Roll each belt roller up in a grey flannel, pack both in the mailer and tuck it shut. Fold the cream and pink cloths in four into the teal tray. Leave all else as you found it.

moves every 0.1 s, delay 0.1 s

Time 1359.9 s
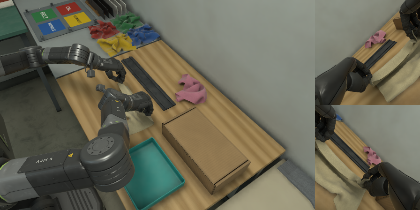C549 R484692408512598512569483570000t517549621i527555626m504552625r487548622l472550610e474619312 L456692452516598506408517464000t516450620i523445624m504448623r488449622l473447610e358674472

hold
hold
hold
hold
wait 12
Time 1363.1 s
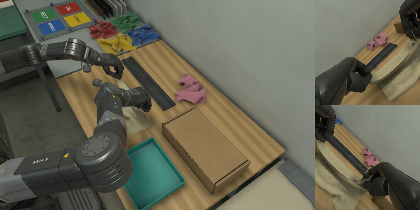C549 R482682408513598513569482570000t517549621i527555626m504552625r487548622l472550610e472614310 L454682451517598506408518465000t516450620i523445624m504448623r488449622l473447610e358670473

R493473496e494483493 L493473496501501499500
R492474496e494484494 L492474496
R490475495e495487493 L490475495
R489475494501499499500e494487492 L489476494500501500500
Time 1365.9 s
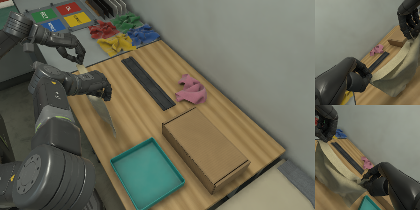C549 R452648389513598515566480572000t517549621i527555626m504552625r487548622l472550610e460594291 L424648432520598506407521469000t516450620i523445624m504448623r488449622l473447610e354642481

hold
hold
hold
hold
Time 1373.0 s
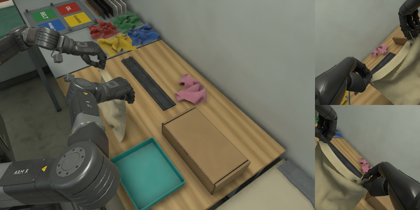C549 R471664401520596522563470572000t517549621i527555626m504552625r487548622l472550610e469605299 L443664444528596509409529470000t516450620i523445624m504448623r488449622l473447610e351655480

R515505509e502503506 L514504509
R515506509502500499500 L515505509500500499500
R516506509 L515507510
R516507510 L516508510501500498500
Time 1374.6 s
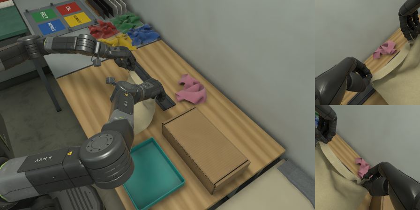C549 R498683419522595524563468571000t517549621i527555626m504552625r487548622l472550610e474619315 L470683462530595510410532471000t516450620i523445624m504448623r488449622l473447610e360663475

R512510507 L511510508
R510509506 L510509506
R508507505500500500500 L507506504500499501500
R505504503 L505504503
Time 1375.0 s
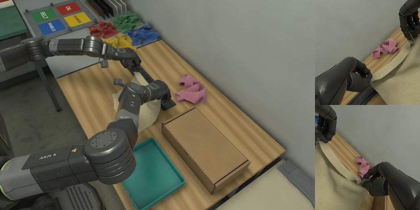C549 R503687422521595524563468571000t517549621i527555626m504552625r487548622l472550610e474622318 L475687465529595510410531471000t516450620i523445624m504448623r488449622l473447610e363664474

R502502501 L503501501500500500500
L500500500
hold
hold
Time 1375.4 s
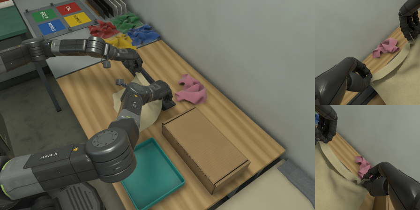C549 R504688422521595524563468571000t517549621i527555626m504552625r487548622l472550610e474623319 L475688466529595509409531471000t516450620i523445624m504448623r488449622l473447610e364665473

hold
hold
R497492497499501501500 L497492498
R494484495 L494484496500500501500
R491476494498500501500e495479495 L492476494500500502500
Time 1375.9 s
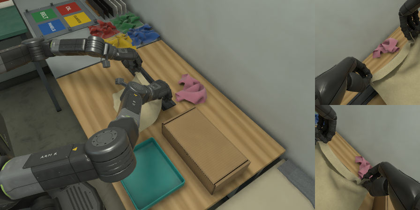C549 R503685422521595523564469571000t517549621i527555626m504552625r487548622l472550610e474620318 L474685465529595509409530471000t516450620i523445624m504448623r488449622l473447610e364663474

R490473493498500501500e494477496 L490473492500500502500
R488469493498500502500e493476495 L489469491499500503500
R487468492497500503500e493478492 L487468491499500503500
R486467491497500503500e492478493 L486467491499500503500
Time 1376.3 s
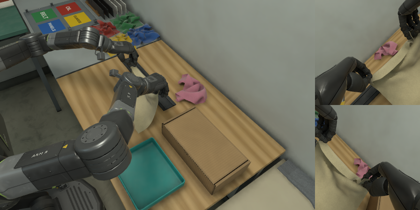C549 R498673419518596519564474572000t517549621i527555626m504552625r487548622l472550610e471611315 L470673462525596509408527470000t516450620i523445624m504448623r488449622l473447610e364657475

R485468490497500502500e491477491 L485468490499500503500
R484471489497500502500 L485471489499500504500
R483475489497500503500 L484475489499500504500
R483479488497500504500 L483479489498500504500
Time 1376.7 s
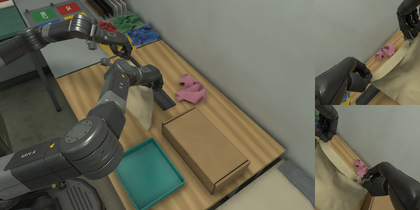C549 R492662414515598516565479573000t517549621i527555626m504552625r487548622l472550610e468603311 L464662458521598507407522470000t516450620i523445624m504448623r488449622l473447610e364651476

R482481488497500504500 L482481488497500504500
R480482487497500505500 L480482486497500505500
R477483486497500505500 L478483485497500505500e498486502
R476484484497500505500 L476483484496500505500
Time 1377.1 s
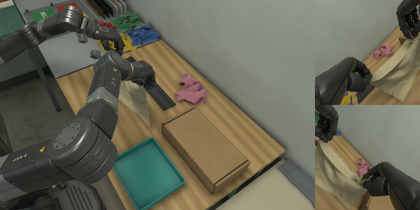C549 R484654409508599512566486573000t517549621i527555626m504552625r487548622l472550610e465598306 L455655452514599503406515469000t516450620i523445624m504448623r488449622l473447610e364646477

R474484483497500506500e492488487 L474484483496501506500
R474486482496500507500 L473486483496501506500
R474487482496500506500 L473487483496500506500
R473489483496499506500 L473489482495500506500
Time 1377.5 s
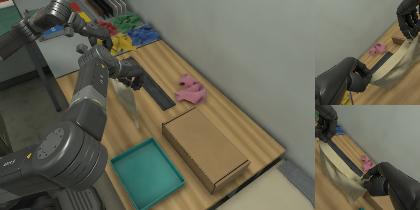C549 R472649402500600507567495574000t517549621i527555626m504552625r487548622l472550610e462594301 L444649445507600497405505469000t516450620i523445624m504448623r488449622l473447610e362642478

R473490483496499507500 L473490482495501507500
R473493482496500507500 L474493483495501507500
R474495483496500507500e495495491 L475495483496500507500e493487502
R474498483495499507500e495495492 L474497483496500507500e489483503
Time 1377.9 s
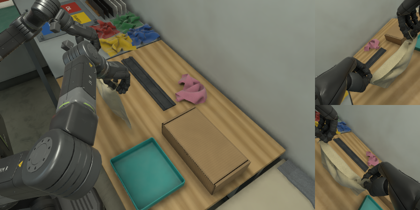C549 R461646394490599502567505574000t517549621i527555626m504552625r487548622l472550610e461593296 L433646438497600490405494469000t516450620i523445624m504448623r488449622l473447610e360639479

R473499482495499507500e496497493 L473498482496501507500e487482503
R471500481495499507500e497498493 L471501481495501508500e488485503
R471500481494499508500e497498493 L471500480495501508500e490488502
R470501480494499509500 L470501480495501509500e489487502
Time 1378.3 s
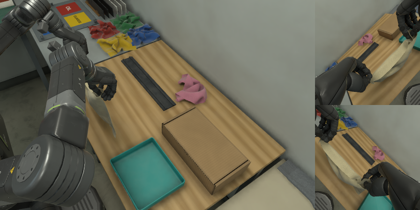C549 R449646387480598494565518574000t517549621i527555626m504552625r487548622l472550610e459591293 L421646430487598484406483471000t516450620i523445624m504448623r488449622l473447610e355632480

R470502480494499508500 L470502480495501509500e491489501
R471502481494498508500 L471502481495501509500e493493501
R473502483494498507500 L473502482495502508500e495497501
R476503485495499507500 L477502485496502508500
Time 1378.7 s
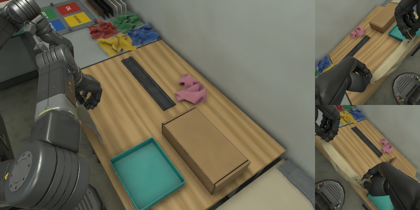C549 R437647379469594485560531574000t517549621i527555626m504552625r487548622l472550610e458591291 L408647422475594478408469474000t516450620i523445624m504448623r488449622l473447610e352629480

R479503487495499506500 L480503487496501507500
R484503490496499505500 L484503489497501506500
R488504492497499504500 L488504492498501504500
R493507495497499503500 L493507495499501503500
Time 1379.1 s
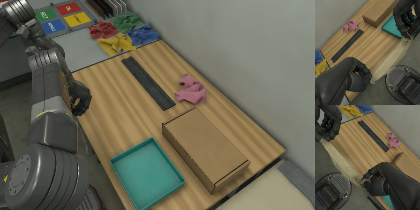C549 R429649374463591480557539572000t517549621i527555626m504552625r487548622l472550610e458592290 L401649417467591475411461477000t516450620i523445624m504448623r488449622l473447610e351629481

R496511497 L496511496499500503500
R497517498498500502500 L497517497499500502500
R497522498e504504504 L497522498499500502500
R497525498499500501500e504504505 L498525499
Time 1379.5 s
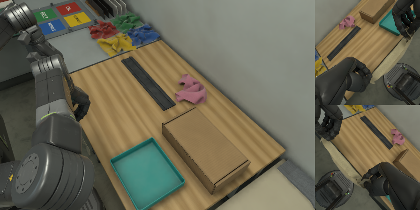C549 R428656373460589477555543571000t517549621i527555626m504552625r487548622l472550610e460593292 L400656416463589473412457478000t516450620i523445624m504448623r488449622l473447610e351633481

R497526498499499501500e505506506 L498526498499501501500
R498525498 L498525499500501501500
R499523499499500500500 L498523499500500501500
R499518499 L499518499
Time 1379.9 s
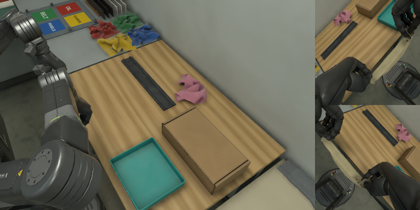C549 R427667372460588476554545571000t517549621i527555626m504552625r487548622l472550610e462596294 L399667416462588473413456479000t516450620i523445624m504448623r488449622l473447610e349639482

R499514499 L499513498
R499507499500500501500 L499507499500500500500
hold
R500499499500500500500
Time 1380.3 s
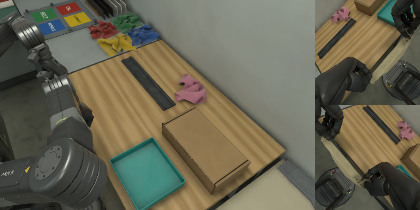C549 R427671372459588475554546571000t517549621i527555626m504552625r487548622l472550610e464598295 L399671416461588473413455479000t516450620i523445624m504448623r488449622l473447610e348641482

hold
hold
hold
hold
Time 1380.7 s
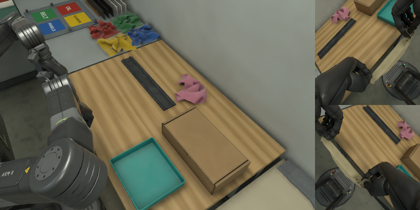C549 R427671372459588475554545571000t517549621i527555626m504552625r487548622l472550610e464597295 L399671415461588473413455479000t516450620i523445624m504448623r488449622l473447610e348641482

hold
hold
hold
hold
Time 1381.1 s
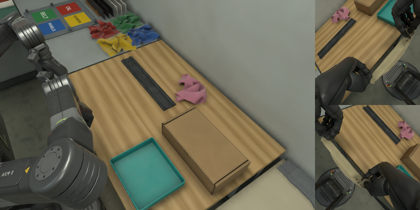C549 R427670372459588475554545571000t517549621i527555626m504552625r487548622l472550610e464597295 L399671415461588473413455479000t516450620i523445624m504448623r488449622l473447610e348641482

hold
R502502501501500499500 L502502501
R505506503 L505505503501500499500
R508509505501500498500 L509509505501499498500
R510511507502501498500 L511511506501499498500
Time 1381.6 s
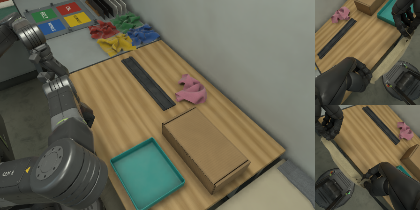C549 R428672373460588476555544571000t517549621i527555626m504552625r487548622l472550610e464598297 L400672416462589473413456479000t516450620i523445624m504448623r488449622l473447610e348642482

R512512508502501497500 L512513508502500498500
R513513508502501497500 L512512508502500497500
R513512507503500497500e501502507 L512511508502499496500
R513510507503500496500e502502504 L513510508502499496500
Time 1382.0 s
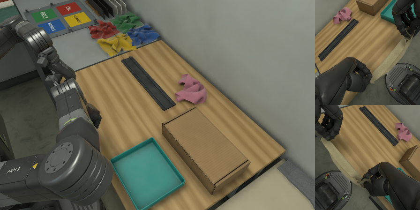C549 R434678377463590479557540572000t517549621i527555626m504552625r487548622l472550610e466600299 L406678420466590475411460477000t516450620i523445624m504448623r488449622l473447610e347645482

R513508508503501495500e502502505 L513509508503499496500
R513508509503501495500e503503505 L514508509503499495500
R515507509504501494500e502503505 L515507510504499494500
R516507510505501494500e502503504 L516507510504499493500
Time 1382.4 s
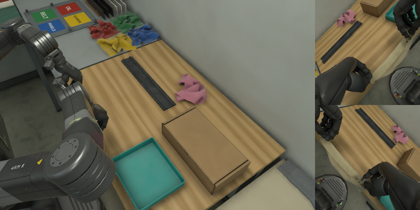C549 R440682381469594483560533573000t517549621i527555626m504552625r487548622l472550610e467601301 L412682424472593478409466475000t516450620i523445624m504448623r488449622l473447610e347647482

R516506510505501493500e501502505 L516506509505499492500
R516505510505501493500e501501505 L515504510505499493500
R515504509505501493500 L515503510504499493500
R514502509504501494500 L514503509504499493500
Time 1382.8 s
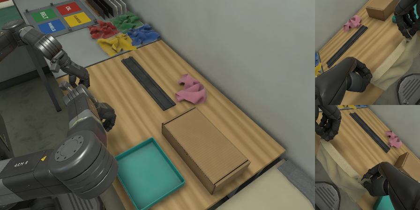C549 R447685386478597490564522574000t517549621i527555626m504552625r487548622l472550610e467602303 L419685429481597484407477472000t516450619i523445624m504448623r488449622l473447610e347649482

R513502508504501494500 L513502508504500494500
R513501508504501494500 L513501508504500495500
R512500507503500495500 L512500507503499495500
R511500507503500496500 L511500506503499495500
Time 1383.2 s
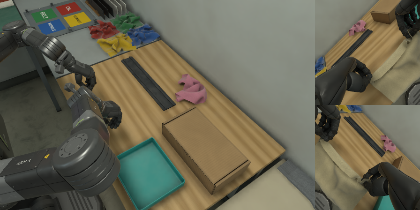C549 R454686390486599495566513574000t517549621i527555626m504552625r487548622l472550610e468604305 L425686433489599489406486470000t516450619i523445624m504448623r488449622l473447610e348650481

R510500506503500496500 L510500507503500495500
R510500506503501495500 L510500507503500496500
R510500506503501495500 L510500506502499496500
R510500506503500496500 L510500506502500496500
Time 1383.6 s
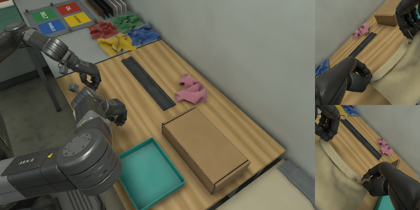C549 R458686393492600499567506574000t517549621i527555626m504552625r487548622l472550610e469605306 L430686436495600493405493469000t516450619i523445624m504448623r488449622l473447610e348651481

R511500507503500496500e500500504 L510500507503500495500
R511499507503500496500e500500504 L511499506503500495500e501499500
R511499507503500496500 L511499507502499496500
R512499507503500497500 L512499507502500496500
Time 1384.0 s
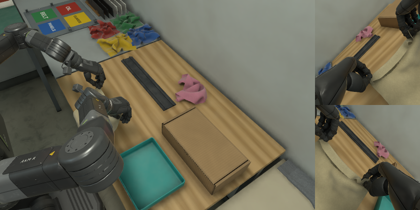C549 R463687396498600503567499574000t517549621i527555626m504552625r487548622l472550610e469606307 L435687439502600496405501469000t516450619i523445624m504448623r488449622l473447610e349651481

R513499507503501496500 L513500507503500496500
R514499508502501496500 L513499508503500496500
R513499509502500496500 L513498509502500496500
R514499509503500496500 L514499509502500496500
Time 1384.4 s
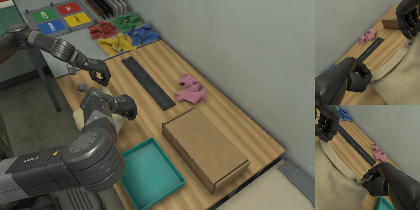C549 R470687400503600507567493574000t517549621i527555626m504552625r487548622l472550610e470608309 L441687443507600500405507469000t516450619i523445624m504448623r488449622l473447610e350652481

R514499509503500496500 L515499509503500496500
R515499509503500496500e501503506 L515499509503499496500
R515499509502500497500 L515499509502499496500
R515499509502500497500 L515499510502500497500
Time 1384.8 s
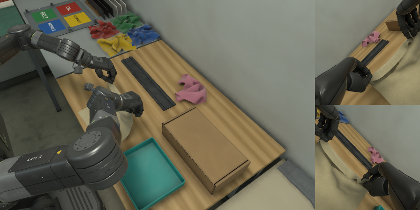C549 R476687404508599510566487574000t517549621i527555626m504552625r487548622l472550610e471609311 L448687447512599503406513469000t516450619i523445624m504448623r488449622l473447610e352653480

R516499510502500497500 L515499510502500497500
R516499510502500497500 L516499510502500497500
R516499510502500497500 L516499510501500497500
R517499510502500498500e501505508 L517499511501500497500
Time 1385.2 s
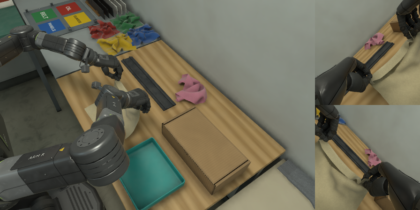C549 R483687409512598513566483573000t517549621i527555626m504552625r487548622l472550610e472612313 L455687452516599505406517469000t516450619i523445624m504448623r488449622l473447610e355654479

R519500511502500498500e501504509 L518500512501500497500e509499498
R520501512503500498500e501505509 L519501512501500497500
R520501513 L520501513501500497500
R519501512502500498500 L519501512
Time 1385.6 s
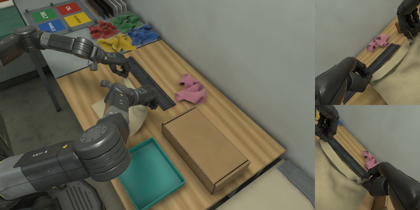C549 R492688414514598516565479573000t517549621i527555626m504552625r487548622l472550610e472613317 L463687458520598506407521469000t516450619i523445624m504448623r488449622l473447610e359654478

R517501511 L517501511501500498500
R516501509502500499500 L515500510
R512500508502500499500 L512500507501500498500
R508500505 L509499505
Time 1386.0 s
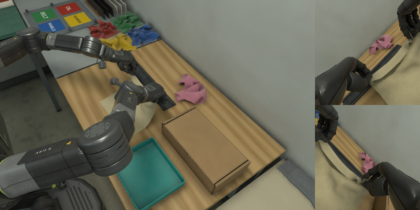C549 R499689419516597517565477572000t517549621i527555626m504553625r487548622l472550610e472616320 L471688462522597507407523470000t515450619i523445624m504448623r488449622l473447610e363655476

R504499502 L504499502
hold
hold
hold
hold
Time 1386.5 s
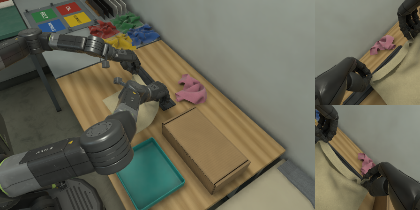C549 R501689420517597518565476572000t517549621i527555626m504553625r487548622l472550610e472617321 L472688463523597508408524470000t515450619i523445624m504448623r488449622l473447610e363655476

R496497496 L496498497
R493495493500501500500 L493496494500499500500
R489492491499501501500e498491494 L489493490499499501500
R487492489e498491493 L487492488
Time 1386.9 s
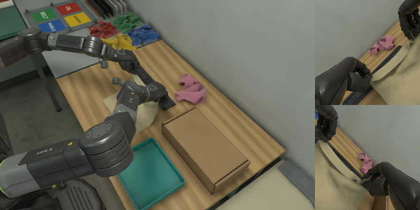C549 R498687418516597517565476572000t517549621i527555626m504553625r487548622l472550610e472615319 L470687461522597507408523469000t515450619i523445624m504448623r488449622l473447610e362655477

R485492487499501501500e498491491 L485492487500499501500
R485493486499501501500e498491490 L485493487500499501500
R485493487 L486494486
R485496487499500501500 L485496486499500502500
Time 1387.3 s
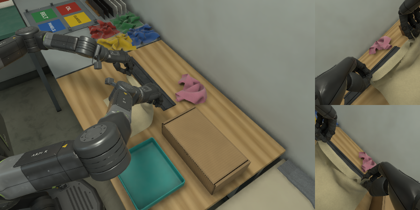C549 R492685413515598516566478571000t517549621i527555626m504553625r487548622l472550610e471612314 L464685456521597507408522468000t515450619i523445624m504448623r488449622l473447610e360654478

R486499487499501501500 L485499487
R486502487499501501500 L485502488499499501500
R485506487499501501500 L485506487500499501500e494500502
R484509486499500501500 L484509486500499502500
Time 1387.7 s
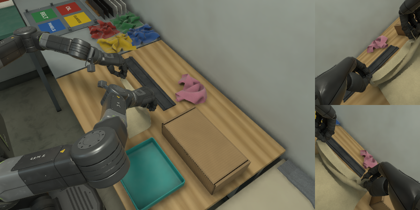C549 R486686408514598515567480571000t517549621i527555626m504553625r487548622l472550610e472612310 L458686451519598506408521467000t515450619i523445624m504448623r488449622l473447610e357654478

R484512486499500501500 L484511487
R485512487499500501500 L485513487499500501500
R486512488499501501500e501503498 L486512488499500501500
R488511489499501501500 L488511490
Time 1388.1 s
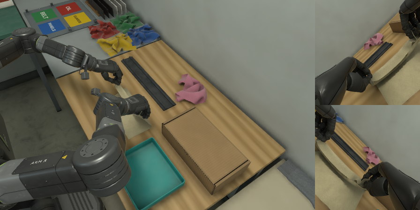C549 R480691402513598513568481571000t517549621i527555626m504553625r487548622l472550610e473614308 L452691446518598506408519466000t515450619i523445624m504448623r488449622l473447610e355657479

R490509492 L490508492500500501500
R492506493 L493506494
R495503496 L496503496
hold
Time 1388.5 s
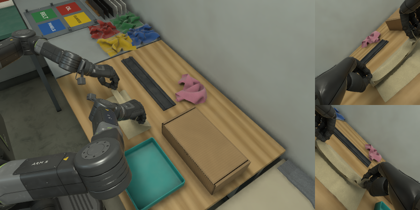C549 R477694400512598513569482571000t517549621i527555626m504553625r487548622l472550610e473616307 L449694443517598506408518466000t515450619i523445624m504448623r488449622l473447610e354658479

hold
hold
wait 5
R505496502 L504496502
R511493506 L510493506
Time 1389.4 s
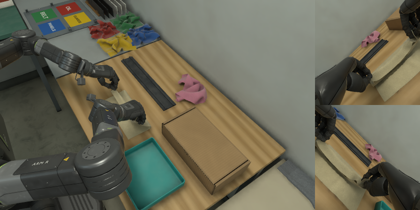C549 R477694400512598513568482571000t517549621i527555626m504553625r487548622l472550610e473615307 L449694443517598506408518466000t515450619i523445624m504448623r488449622l473447610e354658479

R517490509501500499500 L516490509501499499500
R519489511 L519489510501499498500
R520490512502500498500e499497506 L520490511501500498500
R519493512e499497508 L519492512501500498500
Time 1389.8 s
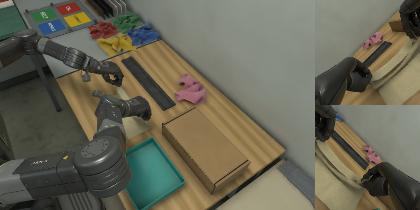C549 R485691404513598514568481571000t517549621i527555626m504553625r487548622l472550610e473614309 L456691448518598507408519466000t515450619i523445624m504448623r488449622l473447610e358657478

R517496510 L517496511
R516498510501500499500 L516498510501500498500
R516500510502500498500 L516500510
R516501510 L516501510500500498500e508498498
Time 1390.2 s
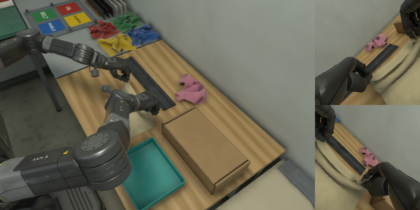C549 R492690409515598515568479570000t517549621i527555626m504553625r487548622l472550610e473615312 L464690452520598508408522466000t515450619i523445624m504448623r488449622l473447610e362657476

R515500509502500499500 L514501509500500498500
R512500508 L512500508501500498500
R508500506501500499500 L509499506
R505500503 L505499503
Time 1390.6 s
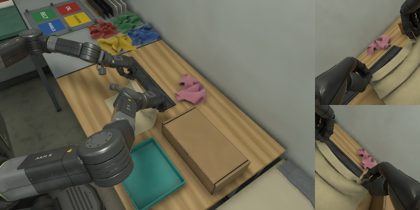C549 R499690413516597517568477570000t517549621i527555626m504553625r487548622l472550610e473617315 L470690457522597508409524466000t515450619i523445624m504448623r488449622l473447610e364656476

R501498500e502507500 L500499500
R496498497e503509494 L496498497
R492498494e502505492 L492498495
R489497493e500499495 L489497493
